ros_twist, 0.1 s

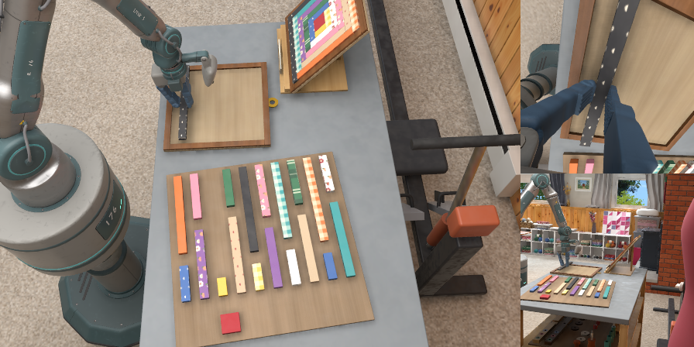R 295 343 42, 9 1 -100, 97 22 9, 20. Base. Camera 693 -458 1163, -12 47 -88, 98 18 -4

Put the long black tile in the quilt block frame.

twist: {linear: {x: -0.001, y: 0.004, z: -0.031}, angular: {x: 0.00, y: 0.00, z: 0.00}}
gripper: {position: 0.014}
cmd_vel: {linear: {x: 0.000, y: 0.000}, angular: {z: 0.00}}
